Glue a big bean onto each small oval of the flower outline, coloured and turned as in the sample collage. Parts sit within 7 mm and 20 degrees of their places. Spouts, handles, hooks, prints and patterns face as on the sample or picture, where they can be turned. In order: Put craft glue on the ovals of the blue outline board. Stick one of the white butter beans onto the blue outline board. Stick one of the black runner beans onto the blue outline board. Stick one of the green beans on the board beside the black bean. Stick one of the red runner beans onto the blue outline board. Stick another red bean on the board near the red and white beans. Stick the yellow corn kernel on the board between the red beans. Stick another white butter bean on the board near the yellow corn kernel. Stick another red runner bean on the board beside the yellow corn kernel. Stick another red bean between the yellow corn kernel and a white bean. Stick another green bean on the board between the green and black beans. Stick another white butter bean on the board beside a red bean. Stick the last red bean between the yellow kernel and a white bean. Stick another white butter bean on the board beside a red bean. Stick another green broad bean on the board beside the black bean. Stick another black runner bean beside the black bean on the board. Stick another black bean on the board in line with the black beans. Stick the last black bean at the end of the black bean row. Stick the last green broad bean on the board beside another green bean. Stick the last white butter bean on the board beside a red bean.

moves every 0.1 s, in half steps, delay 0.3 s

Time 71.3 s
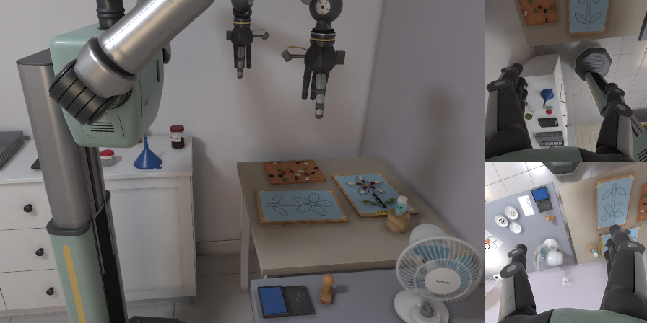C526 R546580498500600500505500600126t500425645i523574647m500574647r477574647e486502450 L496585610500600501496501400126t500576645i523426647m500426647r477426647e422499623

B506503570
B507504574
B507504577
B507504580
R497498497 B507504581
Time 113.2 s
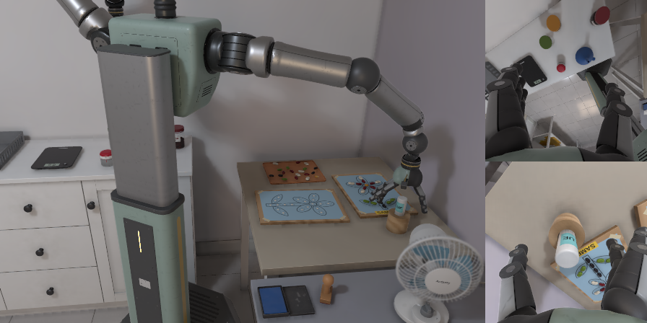C526 R638686544501600500409501542126t500425645i523601631m500573647r477601631e580569524 L369585676499600500591501458126t500576645i523426647m500426647r477426647e329499613

R499452498t500509499m500489499
R499454498t500508499m500490499
R494462502t500506499m500490499
R489476512t500506500m500490500
R479490525t500507500m500489499
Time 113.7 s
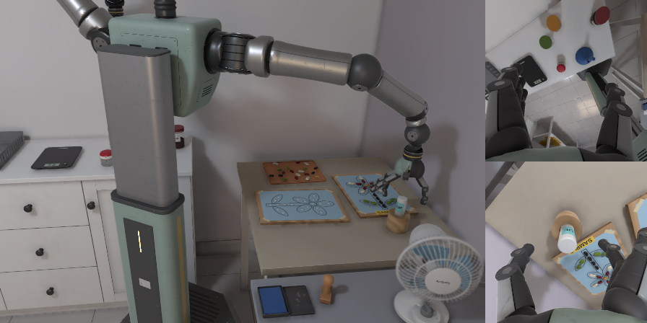C526 R638678544501600500409501542105t500437646i523603629m500560647r477603629e579566519 L369585676499600500591501458126t500576645i523426647m500426647r477426647e329499613

R466498541501498502500t500508500m500488495
R453502556t500509500m500488490
R443504570500498500500t500509499m500489486
R438506576500496500500t500509497m500490489
R435508579t500509494m500490494
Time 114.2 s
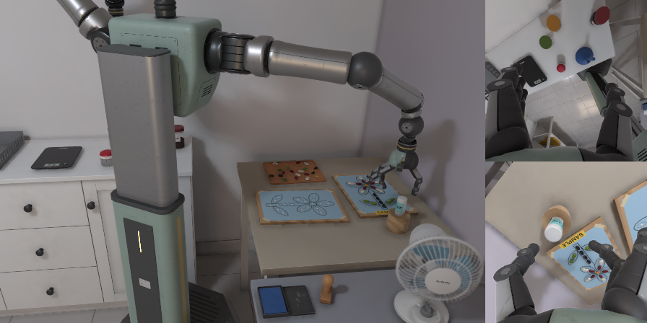C526 R633674551500600500409500542076t500447645i523603629m500541643r477603629e578564516 L370585676499600500591501458126t500576645i523426647m500426647r477426647e329499613

R435508579501496502500t500509491m500490498
R434508577t500509487m500490499
R435510579501496502500t500509489
R435512579t500509492m500495499e508504548
R435512579501496502500t500508497m500495500e507504553
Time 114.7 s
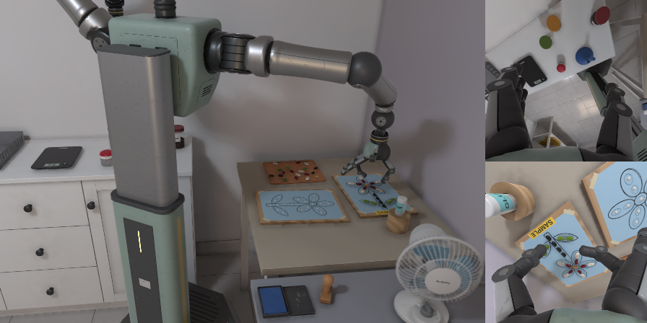C526 R616676573500600500408499539047t500461639i523603629m500525631r477603629e579565521 L369585676499600500591501458126t500576645i523426647m500426647r477426647e329499613

R438510579t500507499e506510557
R437512578501496502500t500506500e504512561
R434512577t500506501
R435510579500496500500
R435510579501496502500t500504500
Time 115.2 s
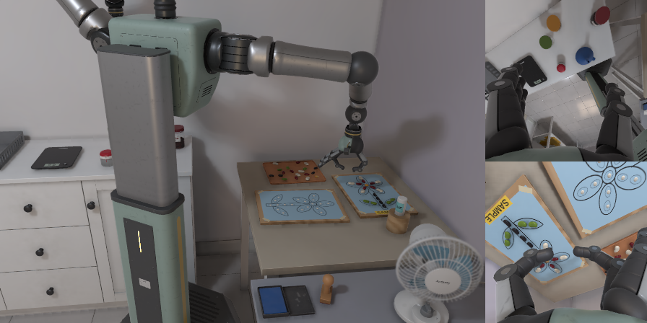C526 R599680595498600501407498536026t500473628i523603629m500517631r477603629e582567534 L369585676499600500591501458126t500576645i523426647m500426647r477426647e329499613

R435510579t500505500
R436510576501498502500t500502500
R442508571501496502500t500502499i500498502m500495498r500498502
R450506559t500501500i500500501m500499500r500500501
R461504544500498500500t500501499m500498499
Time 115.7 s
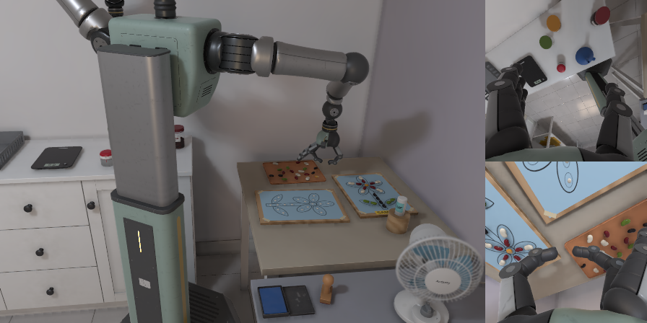C526 R582683618498600501406497534020t500479629i523603629m500517631r477603629e581571552 L369585676499600500591501458126t500576645i523426647m500426647r477426647e329499612

R474502529t500502500m500502501e489498537
R486500514e494496521
R495498504i500501499r500501499
hold
hold
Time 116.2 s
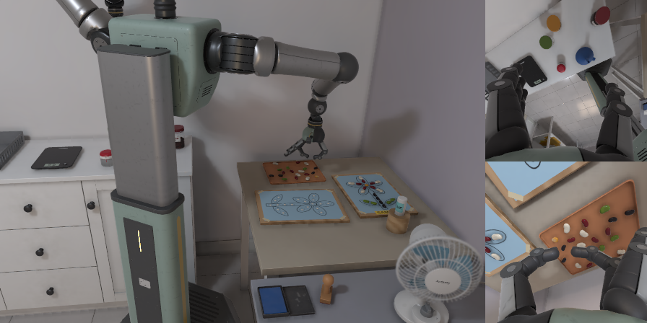C526 R572685631497600501405497532016t500481629i523602630m500515630r477601630e577574567 L369585676499600500591501458126t500576645i523426647m500426647r477426647e329499612

Ri500502498r500502498
hold
hold
R502498499
hold
R500498497
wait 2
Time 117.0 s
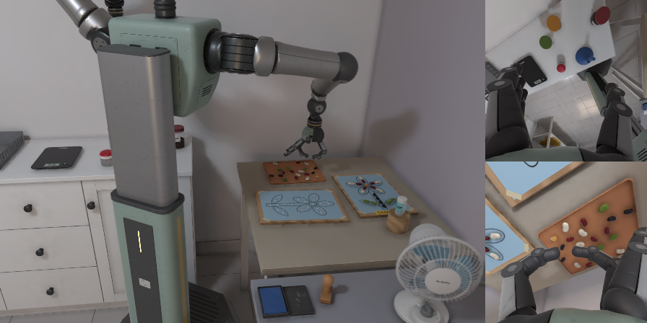C526 R571685632497600501405497532016t500482629i523601631m500516631r477601631e577574568 L369585676499600500591501458126t500576645i523426647m500426647r477426647e329499612

hold
R499508498e498510504 L500508497e502508506
R499522498e498526504 L500524497e502524506
R500538497e498540504 L499538498e501538504
R502548499e498548504 L499548498e499544506
R499550498e497548505 L499550498e499544508
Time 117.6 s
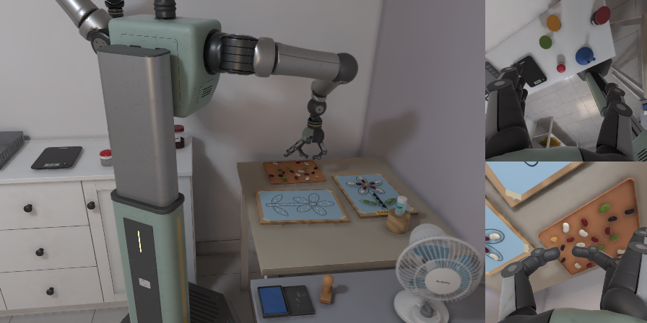C526 R572686631497600501405497532016t500482629i523601631m500516631r477601631e577575568 L369586676499600500591501458126t500576645i523426647m500426647r477426647e329500613

R499542498e498542504 L499542496e501540504
R499536498e500540503 L499538496e503538503
R499534498e500540503 L499536496e503538503
R500532497e500538500 L499532496e504536502
R500518497e502526499 L499518498e507526499
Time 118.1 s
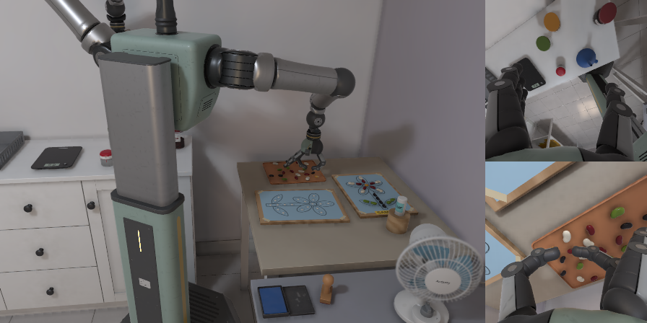C526 R572699631497600501405497531016t500482629i523601631m500516631r477601631e577587568 L369599676499600500591501458126t500576645i523426647m500426647r477426647e328511613

L499502498
hold
hold
R499500498
hold
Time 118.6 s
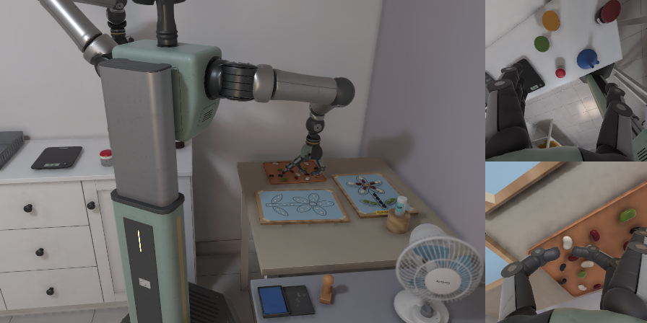C526 R572705631497600501405497532016t500482629i523601631m500516631r477601631e577594568 L369604676499600500591501458126t500576645i523426647m500426647r477426647e329519612

R498506501
R498514501500502500500
R497518500498506501500
R498520501501506502500
R498518501501504502500
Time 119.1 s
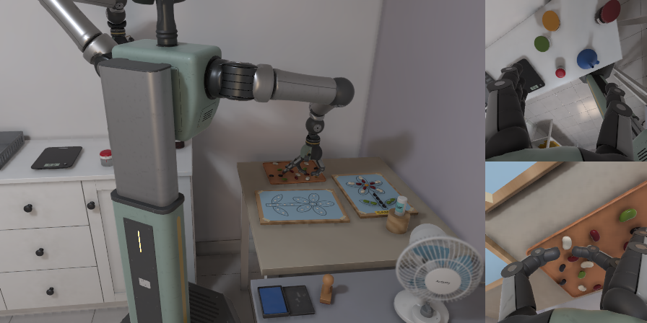C526 R572706632497600501405497532016t500482629i523601631m500516631r477601631e577594568 L369605676499600500591501458126t500576645i523426647m500426647r477426647e329519612

R499514498500502500500
R499508498
hold
hold
Rt500502500i500502498m500498500r500502498
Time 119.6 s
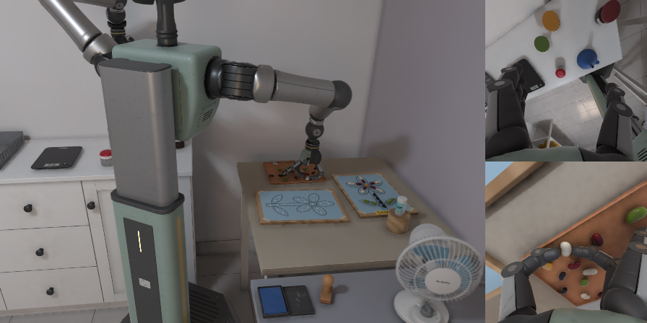C526 R571710632496600501406496535016t500482629i523601631m500516631r477601631e576597570 L369605676499600500591501458126t500576645i523426647m500426647r477426647e329519612

Rt500505500m500495500
hold
Rt500504500i500502498m500498500r500502498
Rt500500499i500501499m500497498
Rt500502498i500498501m500494497r500499501
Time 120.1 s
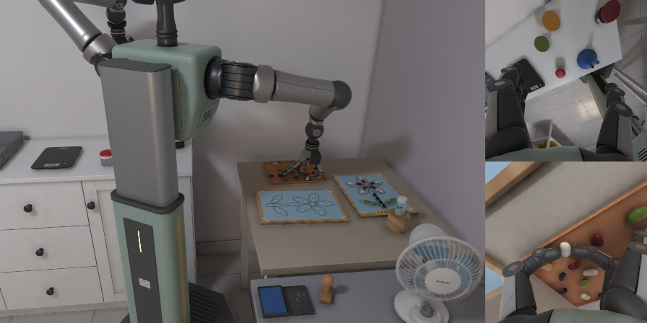C526 R571711632497600501406496535013t500483629i523601631m500515631r477601631e576598570 L369605676499600500591501458126t500576645i523426647m500426647r477426647e329519612

R500498497i500496503r500496504
R500490497t500503498i500495504m500494497r500494505
R500480497i500497502r500494504
R499470493i500499501r500495504
R499464480500498500500r500496503
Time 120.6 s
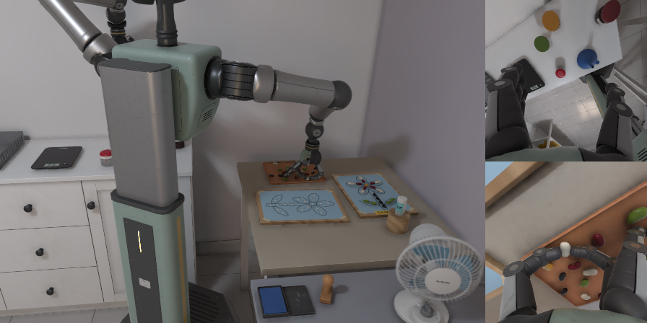C526 R571710632496600501406496535010t500484629i523595636m500513630r477598634e576598570 L369605676499600500591501458126t500576645i523426647m500426647r477426647e329519612

R501468460501496502500i500501499r500495503
R502476442503496503500r500498501
R502490423501494504500
R503500412501492504500i500497502r500497501
R502506405501492504500
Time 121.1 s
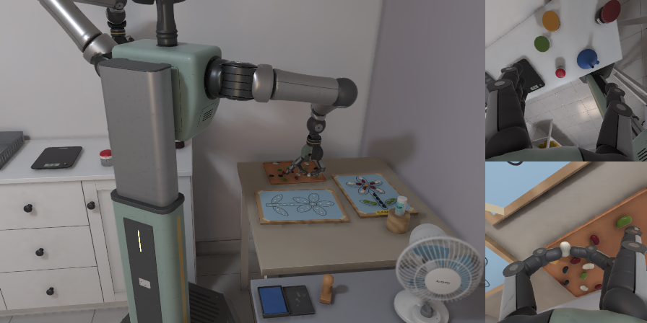C526 R571703626496600502406496533010t500485628i523591639m500513631r477590639e579594564 L369605676499600500591501458126t500576645i523426647m500426647r477426647e329519612

R501506409501494504500i500496502r500495503
R501506419501494504500i500498501r500495503
R501506435501494504500
R500504456i500497502
R498502473500498503500
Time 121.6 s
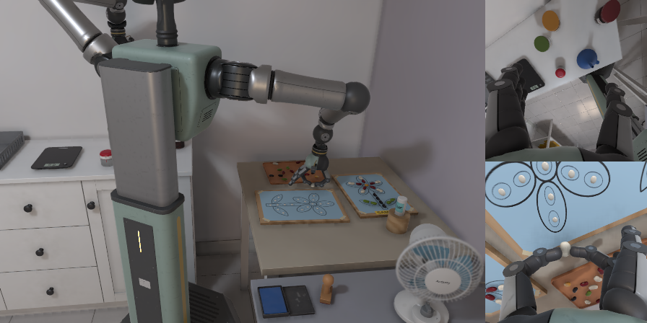C526 R571703602492600502404491527010t500485628i523587641m500513631r477586641e582591541 L369605676499600500591501458126t500576645i523426647m500426647r477426647e329519612

hold
hold
hold
hold
R500510497e502496512
